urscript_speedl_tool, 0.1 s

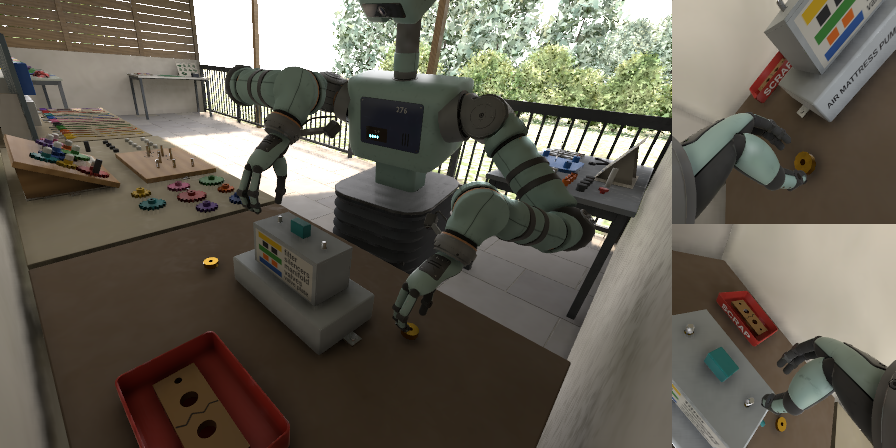R -105 220 516, 2 100 -1, -60 0 -80, 40, tips 13 13 104, 20 66 105, 6 65 105. L 154 360 405, 0 100 0, 77 0 64, 40, tips 13 -13 105, 20 -66 105, 5 -66 105. Base. Camera 1185, 3 44 90, 100 -7 0

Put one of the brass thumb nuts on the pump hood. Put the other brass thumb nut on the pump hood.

speedl(in_tool([-0.222, 0.033, 0.060, -0.06, -0.05, -0.45]), a=5) # right
rq_move(126) # right
set_thumb([0.000, 0.000, 0.000]) # right
set_index([0.000, 0.000, 0.000]) # right
set_middle([0.000, 0.000, 0.000]) # right
speedl(in_tool([0.000, 0.000, 0.000, 0.00, 0.00, 0.00]), a=5) # left
rq_move(127) # left
set_thumb([0.000, 0.000, 0.000]) # left
set_index([0.000, 0.000, 0.000]) # left
set_middle([0.000, 0.000, 0.000]) # left
set_base([0.000, 0.000, 0.00])
